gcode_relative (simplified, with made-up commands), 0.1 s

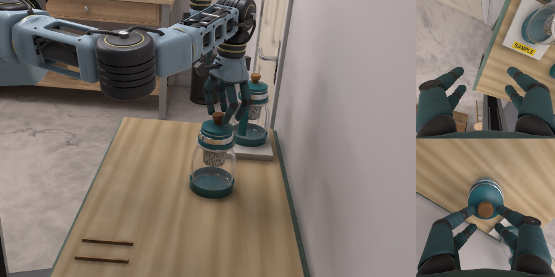R 508 -243 1055, 0 0 -100, -37 93 0, 34, tips 18 -25 131, 19 26 131, -19 25 131, -19 -25 131. L 531 120 1073, 0 0 -100, 6 -100 0, 72, tips 19 44 131, 19 -44 131, -19 -44 131, -19 44 131. Base. Camera 198 -1146 1474, 26 85 -46, 96 -25 7

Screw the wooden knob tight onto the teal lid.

T1 G91 G1 X-3.3 Y2.3 Z-0.2 A0.0 B-0.1 C12.4 S34.0
T2 G91 G1 X0.0 Y0.0 Z0.0 A0.0 B0.0 C0.0 S72.0
